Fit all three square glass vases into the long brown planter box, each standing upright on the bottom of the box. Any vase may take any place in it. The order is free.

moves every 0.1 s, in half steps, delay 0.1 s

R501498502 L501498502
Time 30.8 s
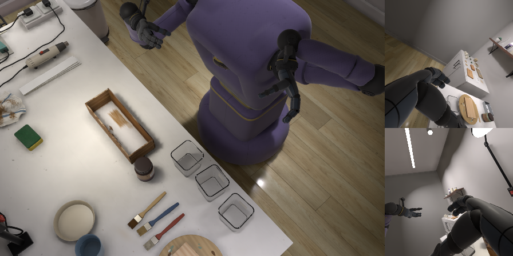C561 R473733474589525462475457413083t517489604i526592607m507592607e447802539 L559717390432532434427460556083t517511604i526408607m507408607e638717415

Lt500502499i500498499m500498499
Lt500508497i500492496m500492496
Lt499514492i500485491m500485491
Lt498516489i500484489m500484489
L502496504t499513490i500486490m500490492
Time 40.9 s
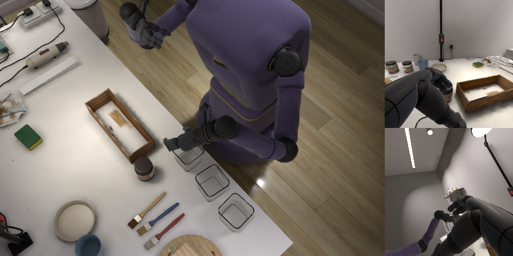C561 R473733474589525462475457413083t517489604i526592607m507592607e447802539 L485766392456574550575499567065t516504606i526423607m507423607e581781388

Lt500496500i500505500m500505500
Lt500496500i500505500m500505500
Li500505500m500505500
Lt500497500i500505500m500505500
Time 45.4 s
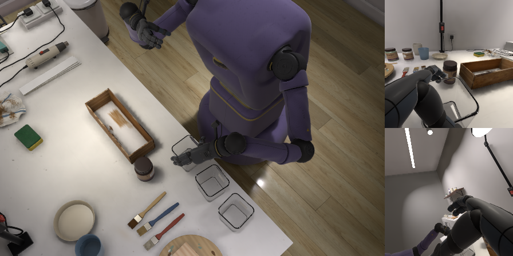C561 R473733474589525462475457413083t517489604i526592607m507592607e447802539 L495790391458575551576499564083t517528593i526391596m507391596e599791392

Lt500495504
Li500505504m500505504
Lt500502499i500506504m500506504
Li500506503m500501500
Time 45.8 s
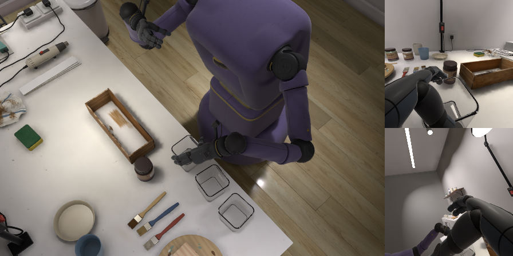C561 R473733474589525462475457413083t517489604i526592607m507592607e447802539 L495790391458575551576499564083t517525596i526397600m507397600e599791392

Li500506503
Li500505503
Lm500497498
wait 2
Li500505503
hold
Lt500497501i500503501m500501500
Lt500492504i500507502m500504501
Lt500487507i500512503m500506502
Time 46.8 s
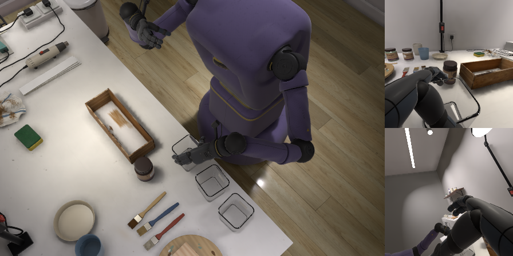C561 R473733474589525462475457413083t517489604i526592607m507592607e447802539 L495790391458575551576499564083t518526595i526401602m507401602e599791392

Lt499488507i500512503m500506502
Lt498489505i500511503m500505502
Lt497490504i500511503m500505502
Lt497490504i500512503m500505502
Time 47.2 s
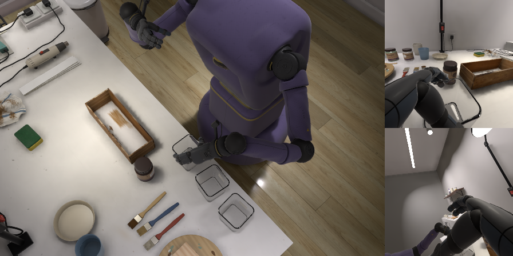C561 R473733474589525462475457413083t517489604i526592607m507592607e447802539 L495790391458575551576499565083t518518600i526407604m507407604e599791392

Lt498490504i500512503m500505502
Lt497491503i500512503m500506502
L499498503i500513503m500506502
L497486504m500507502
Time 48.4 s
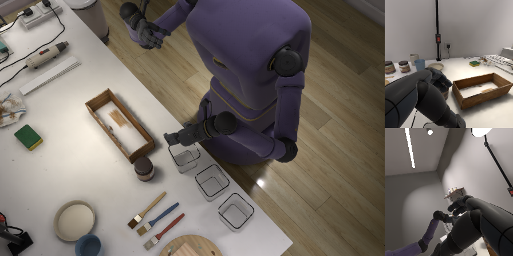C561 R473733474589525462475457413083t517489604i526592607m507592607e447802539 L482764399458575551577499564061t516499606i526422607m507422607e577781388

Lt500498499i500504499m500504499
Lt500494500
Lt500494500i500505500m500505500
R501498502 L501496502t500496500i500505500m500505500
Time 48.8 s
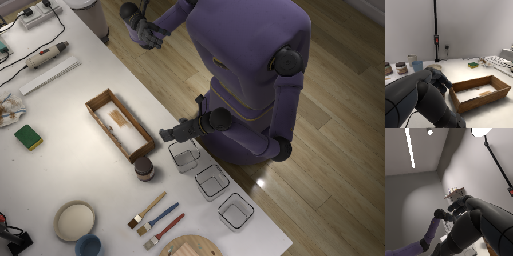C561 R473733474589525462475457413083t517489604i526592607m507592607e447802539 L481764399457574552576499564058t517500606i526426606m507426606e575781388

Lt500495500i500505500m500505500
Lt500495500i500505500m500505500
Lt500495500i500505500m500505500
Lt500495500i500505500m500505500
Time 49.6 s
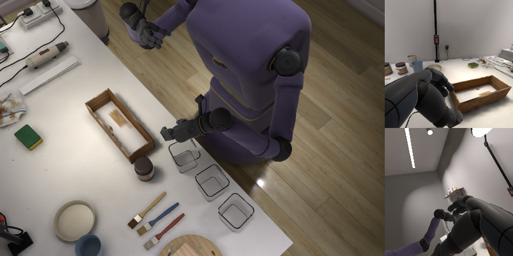C561 R473733474589525462475457413083t517489604i526592607m507592607e447802539 L481763399457574552576499564036t517489606i526438607m507438607e575781388

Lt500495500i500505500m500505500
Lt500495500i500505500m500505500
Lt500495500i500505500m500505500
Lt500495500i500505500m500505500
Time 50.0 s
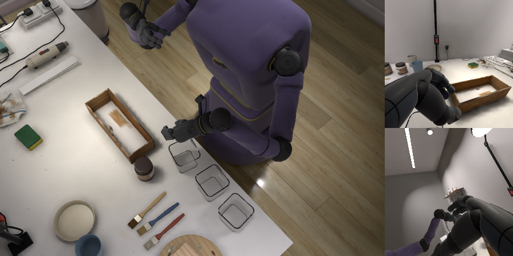C561 R473733474589525462475457413083t517489604i526592607m507592607e447802539 L481763399457574552576499564026t517484606i526443607m507443607e575781388

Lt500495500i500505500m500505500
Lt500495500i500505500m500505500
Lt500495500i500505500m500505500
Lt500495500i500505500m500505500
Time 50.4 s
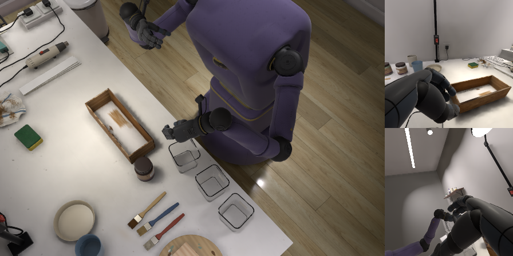C561 R473733474589525462475457413083t517489604i526592607m507592607e447802539 L481763399457574552576499564013t517478606i526450607m507450607e575781388

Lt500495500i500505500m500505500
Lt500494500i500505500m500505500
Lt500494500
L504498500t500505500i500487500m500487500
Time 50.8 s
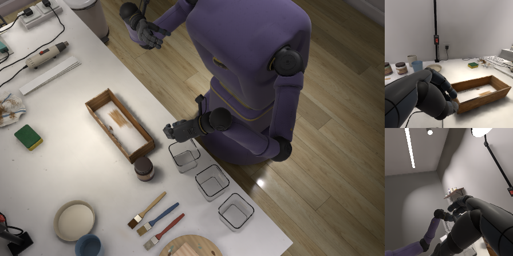C561 R473733474589525462475457413083t517489604i526592607m507592607e447802539 L481763399457574552576499564001t517472606i526456607m507456607e575781388

L510500490496504497500t500518500i500474500m500474500
L519502481493508495500t500530500i500468500m500468500
L528510472490512494500t500534498i500466500m500466500
L531520465490514494500t500534493i500464493m500464493
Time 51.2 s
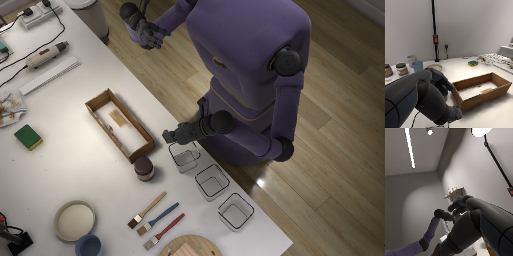C561 R473733474589525462475457413083t517489604i526592607m507592607e447802539 L484765395462578550580500560058t517497606i526424608m507424608e578780387

L531528465487516493500t501530488i500469489m500469489
L529532469487516493500t501520489i500479489
L526538472489516492500t499511492m500490493
L522536477489514492500t499504496m500496497
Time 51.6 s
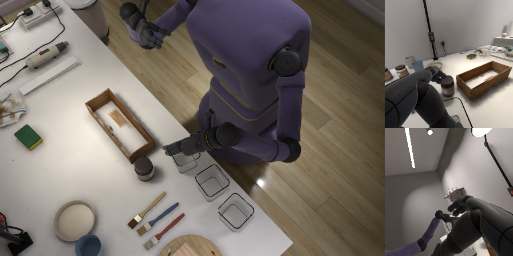C561 R473733474589525462475457413083t517489604i526592607m507592607e447802539 L491773388472584547586500550083t518526595i526393597m507393597e584780387

L516530483490510494500
L512520489494508497500
L507508496
hold
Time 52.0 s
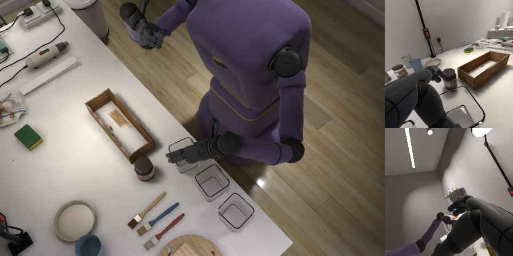C561 R473733474589525462475457413083t517489604i526592607m507592607e447802539 L493778385478586545589500545083t517528594i526392596m507392596e587781387

hold
L498508508
L495522512
L493536517500498500500
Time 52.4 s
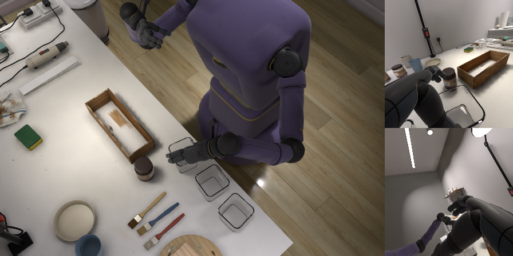C561 R473733474589525462475457413083t517489604i526592607m507592607e447802539 L493781386477587545589500545083t517528594i526392596m507392596e587782388

L492542520
L495538516
L498526513
L499514507
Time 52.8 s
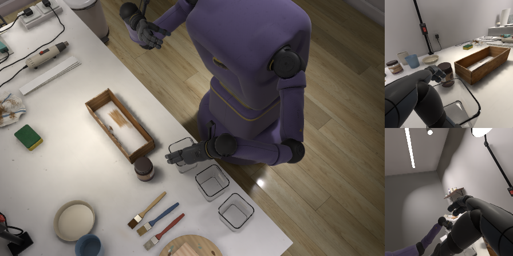C561 R473733474589525462475457413083t517489604i526592607m507592607e447802539 L491789389477586545589500546083t517528594i526392596m507392596e589786389

hold
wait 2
Lt500495504i500505504m500505504
hold
Li500505504m500505504
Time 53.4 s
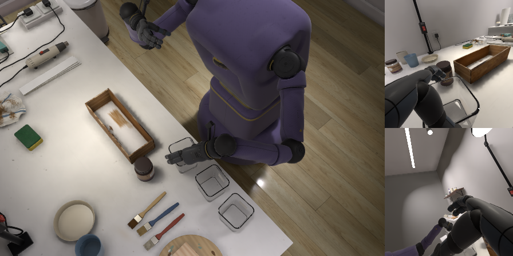C561 R473733474589525462475457413083t517489604i526592607m507592607e447802539 L491790389477587545589500546083t517526595i526394598m507394598e589787389

Li500505504m500505504
Li500505503m500505503
Li500506503m500506503
Lt500504497i500506503m500501500
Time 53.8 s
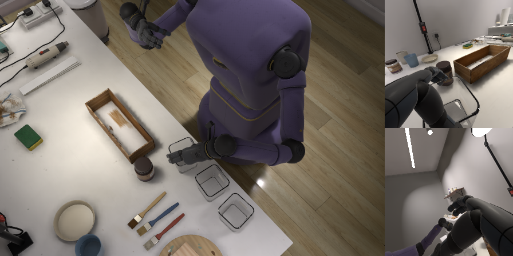C561 R473733474589525462475457413083t517489604i526592607m507592607e447802539 L491790389477587545589500546083t517522598i526400602m507400602e589787389

Li500505503
Li500504503
Li500504503m500498499
Li500505503
hold
Lt500498501i500503500m500502500
Lt500491505i500509502m500505501
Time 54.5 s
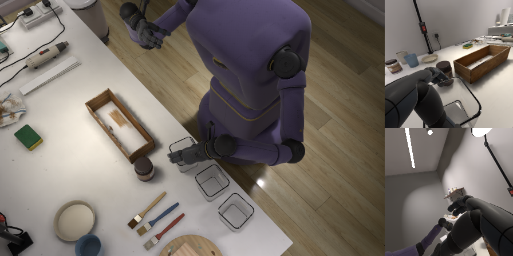C561 R473733474589525462475457413083t517489604i526592607m507592607e447802539 L491790389477587545589500546083t517526595i526403604m507403604e589787389

Lt500482509i500517503m500509502
Lt501475510i500522503m500511503
Lt500478508i500520502m500509502
Lt498474507i500525502m500514503
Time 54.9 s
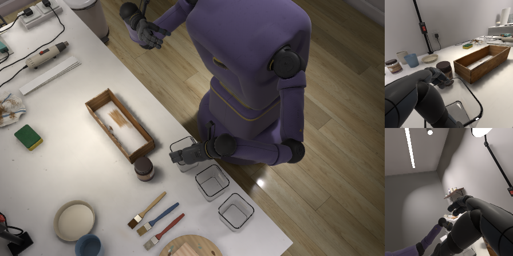C561 R473733474589525462475457413083t517489604i526592607m507592607e447802539 L491789389477587545589500546083t519518600i526410606m507410606e589787389

Lt498472506i500525501m500515502
Li500525501
Lt498473505
hold
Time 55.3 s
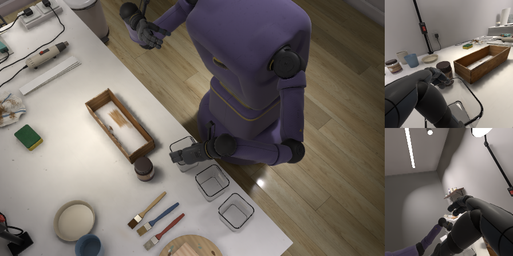C561 R473733474589525462475457413083t517489604i526592607m507592607e447802539 L491789389477586545589500546083t519516602i526410606m507410606e589787389

L501498502
L501496502t496475504i500527500m500516501
L501494502
L502492504498500501500
L502488504t496477504i500529501m500518502
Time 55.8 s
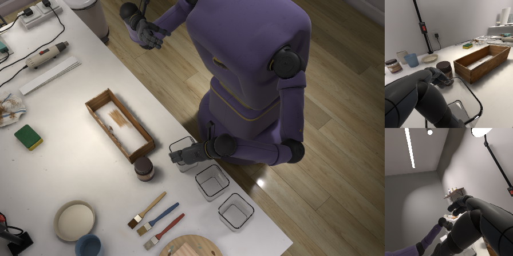C561 R473733473589525462475457413083t517489604i526592607m507592607e447802539 L491789389478587545589499546083t518515603i526408606m507408606e588786389

L501488502
hold
hold
Lt496477504
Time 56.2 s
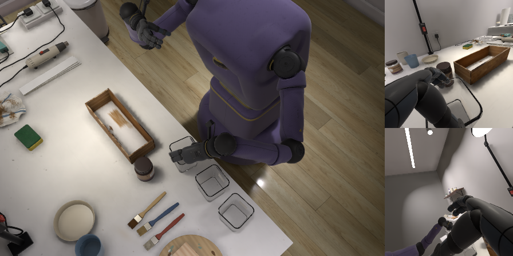C561 R473733474589525462475457413083t517489604i526592607m507592607e447802539 L491788389477587544589500546083t517516602i526409606m507409606e588786389

hold
L501500502t498489503i500514501m500509501
L501502502t500499500i500499500m500499500
L502504504t500502499i500497500m500497500
L504504503t499505497i500496499m500496499
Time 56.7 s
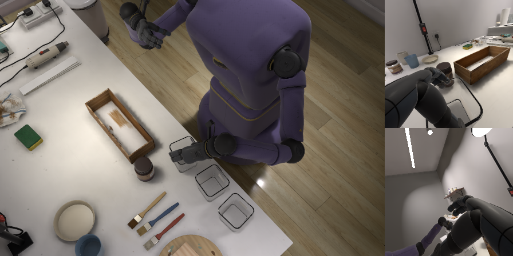C561 R473733474589525462475457413083t517489604i526592607m507592607e447802539 L491788389477587544589500546083t518517602i526408606m507408606e588786389

L504500503t498507495i500490494m500490494
L505496504t499509492i500488492m500490493
L505488504t500504496i500492494m500491493
L504472503t500500499i500497498m500496498
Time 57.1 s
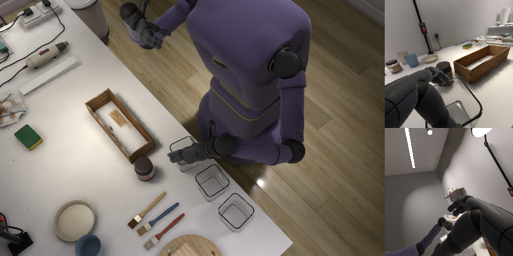C561 R473733474589525462475457413083t517489604i526592607m507592607e447802539 L492788389477587544589500546083t517525596i526397600m507397600e589786389

L501460502m500499500
L501460502m500500501
L501470502t500499501
hold
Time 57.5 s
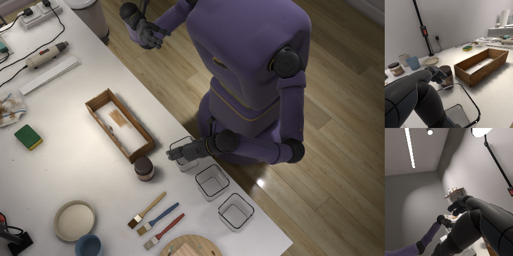C561 R473733474589525462475457413083t517489604i526592607m507592607e447802539 L492781389477587544589500546083t517524596i526396599m507396599e587783388

hold
hold
hold
R493498513 L508496507487498505500t500497502i500507504m500507504
R484498525 L516496509472494508500t500488507i500513507m500513507e522508502
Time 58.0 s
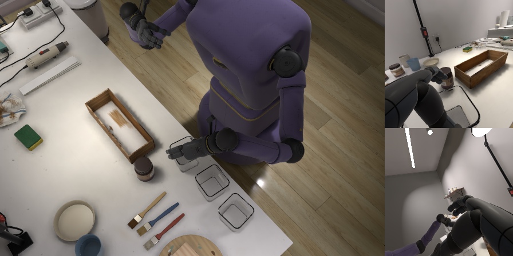C561 R473733474589525462475457413083t517489604i526592607m507592607e447803540 L492781389477587543589501546083t517523597i526396600m507396600e588783388

R474496536 L519496510469492510500i500513506m500513506
R464498544 L517500511469494510500t500490505i500512504m500512504
R458498552 L519500510469494510500t500490503i500511501m500511501
R455498560 L519500510469494510500t500488502i500513500m500513500
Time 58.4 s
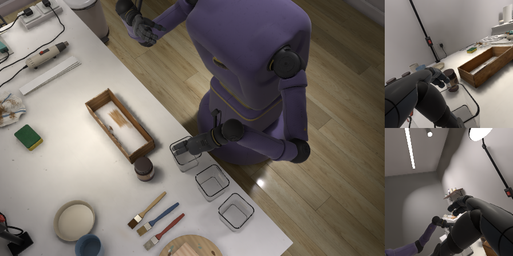C561 R467733482589525462475457413083t517489604i526592607m507592607e445803546 L496781391469593521586518548083t517512604i526411606m507411606e595784388

R452496564 L517502511467494511500i500512500m500512500
R452498562 L516504509467494511500t500495500i500512500m500512500
R451498560 L516506509469494510500t500488500i500512500m500512500
R453498561 L516508509469494510500t500488500i500512500m500512500
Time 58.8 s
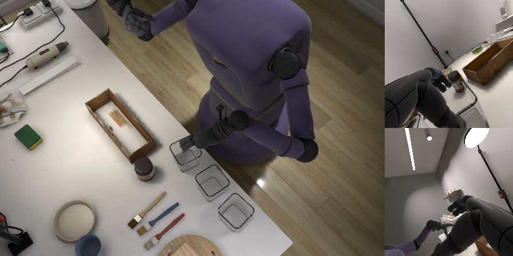C561 R457733493589525462475457413083t517489604i526592607m507592607e444802553 L499782392462592500582534546062t517501606i526424606m507424606e601784389

R453498561e494492523 L515508510471494509500t500488500i500505500m500505500
R452498559 L514508509477496508500t500490500i500505500m500505500
R458496554 L509504504487498505500t500494500i500505499
R465496546 Lt500498500i500502500m500502500
